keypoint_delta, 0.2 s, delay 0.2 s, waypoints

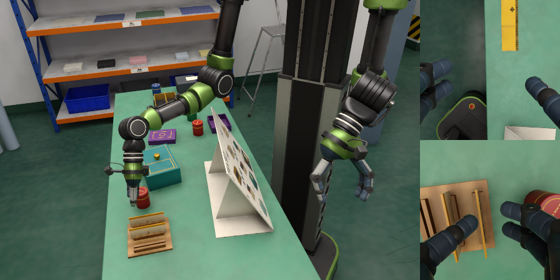R -283 739 813, -18 98 6, -18 -9 98, 22, tips 0 -20 145, 12 19 146, -12 19 147. L 274 532 571, 4 93 -38, -100 1 -10, 72, tips 0 45 145, 12 -44 147, -12 -44 147. Base. Camera 867, -2 54 84, 100 5 0

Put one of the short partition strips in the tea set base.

R506537491499499504500500495t500501500i500500500m500500499 L500500500495500499504501499t500501500i500500500m500500500 B500500500
